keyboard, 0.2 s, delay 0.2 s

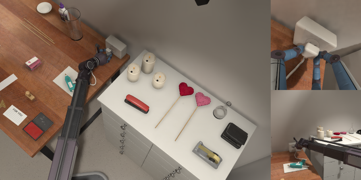R -74 1428 955, 53 47 71, 80 1 -60, 20, tips 0 -40 145, 4 5 145, -5 5 145. Camera 1509, 6 90 44, 100 -6 0

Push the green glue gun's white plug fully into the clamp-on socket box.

> f1 z25
